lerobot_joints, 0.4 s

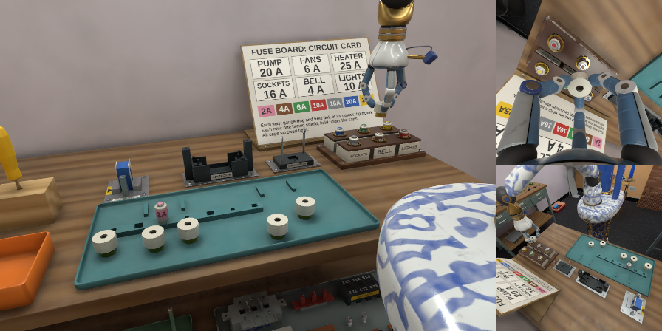R joints 2 47 -20 74 17 62 -123, 603 -138 146, -2 1 -100, -13 99 1, 31, tips 0 -23 146, 21 13 146, -20 12 146. Torso joints 580. Base. Camera -110 384 371, 88 -21 -43, -24 -97 -4
{"j1.pos": 2.4, "j2.pos": 47.4, "j3.pos": -20.4, "j4.pos": 74.3, "j5.pos": 17.3, "j6.pos": 62.3, "j7.pos": -122.7, "grip.pos": 22, "thumb_x.pos": 0.0, "thumb_y.pos": -22.8, "thumb_z.pos": 145.8, "index_x.pos": 21.1, "index_y.pos": 12.5, "index_z.pos": 146.0, "middle_x.pos": -19.7, "middle_y.pos": 11.7, "middle_z.pos": 146.0, "t1.pos": 579.7, "forward.pos": 0.0, "left.pos": 0.0, "turn_left.pos": 0.0}

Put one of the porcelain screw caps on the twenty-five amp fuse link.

{"j1.pos": 11.7, "j2.pos": 63.0, "j3.pos": -18.7, "j4.pos": 46.0, "j5.pos": 17.7, "j6.pos": 73.0, "j7.pos": -135.3, "grip.pos": 11, "thumb_x.pos": 0.0, "thumb_y.pos": -4.7, "thumb_z.pos": 137.0, "index_x.pos": -1.3, "index_y.pos": -1.4, "index_z.pos": 133.2, "middle_x.pos": 4.1, "middle_y.pos": -1.8, "middle_z.pos": 132.1, "t1.pos": 579.2, "forward.pos": 0.1, "left.pos": -0.1, "turn_left.pos": 0.0}
